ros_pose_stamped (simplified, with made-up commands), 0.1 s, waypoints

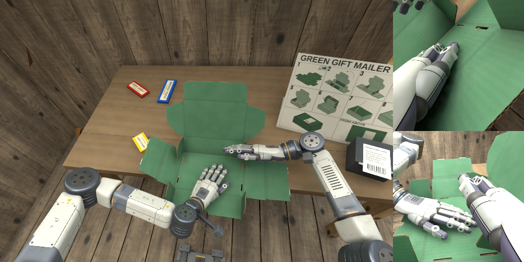R 502 -240 866, -49 56 -67, 47 82 33, 29, tips 55 104 74, 27 143 97, 5 153 102, -18 144 97, -39 124 84. L 464 -124 752, 29 -13 -95, -86 39 -31, 33, tips 56 -104 74, 27 -147 92, 5 -158 96, -18 -148 93, -40 -123 85. Base. Camera 182 -159 1533, 59 13 -80, 8 -99 -10
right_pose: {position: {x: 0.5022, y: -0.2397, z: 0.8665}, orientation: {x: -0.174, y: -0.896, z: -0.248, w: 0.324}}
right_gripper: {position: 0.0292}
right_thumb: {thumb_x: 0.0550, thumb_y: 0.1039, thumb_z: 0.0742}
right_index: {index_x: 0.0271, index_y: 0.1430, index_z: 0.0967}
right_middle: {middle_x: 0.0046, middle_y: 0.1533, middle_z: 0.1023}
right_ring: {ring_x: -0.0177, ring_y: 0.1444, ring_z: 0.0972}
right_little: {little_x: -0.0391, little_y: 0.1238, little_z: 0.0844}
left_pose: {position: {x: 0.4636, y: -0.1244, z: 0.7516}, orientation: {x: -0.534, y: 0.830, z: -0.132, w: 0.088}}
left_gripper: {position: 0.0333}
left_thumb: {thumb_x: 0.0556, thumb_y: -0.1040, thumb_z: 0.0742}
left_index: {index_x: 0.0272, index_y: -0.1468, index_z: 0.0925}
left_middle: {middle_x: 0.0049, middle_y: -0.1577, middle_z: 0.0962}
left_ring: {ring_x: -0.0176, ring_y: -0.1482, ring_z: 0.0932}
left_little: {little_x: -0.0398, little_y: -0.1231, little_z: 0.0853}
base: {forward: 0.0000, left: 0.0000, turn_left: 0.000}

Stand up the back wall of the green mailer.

right_pose: {position: {x: 0.4925, y: -0.2405, z: 0.8597}, orientation: {x: -0.182, y: -0.888, z: -0.247, w: 0.342}}
right_thumb: {thumb_x: 0.0551, thumb_y: 0.1038, thumb_z: 0.0743}
right_index: {index_x: 0.0270, index_y: 0.1430, index_z: 0.0966}
right_middle: {middle_x: 0.0045, middle_y: 0.1534, middle_z: 0.1021}
right_ring: {ring_x: -0.0178, ring_y: 0.1441, ring_z: 0.0978}
right_little: {little_x: -0.0392, little_y: 0.1217, little_z: 0.0870}
left_pose: {position: {x: 0.4629, y: -0.1227, z: 0.7384}, orientation: {x: -0.538, y: 0.834, z: -0.103, w: 0.068}}
left_gripper: {position: 0.0176}
left_thumb: {thumb_x: 0.0564, thumb_y: -0.1042, thumb_z: 0.0747}
left_index: {index_x: 0.0271, index_y: -0.1390, index_z: 0.1010}
left_middle: {middle_x: 0.0038, middle_y: -0.1478, middle_z: 0.1077}
left_ring: {ring_x: -0.0167, ring_y: -0.1404, ring_z: 0.1017}
left_little: {little_x: -0.0389, little_y: -0.1195, little_z: 0.0888}
base: {forward: -0.0002, left: 0.0000, turn_left: 0.000}
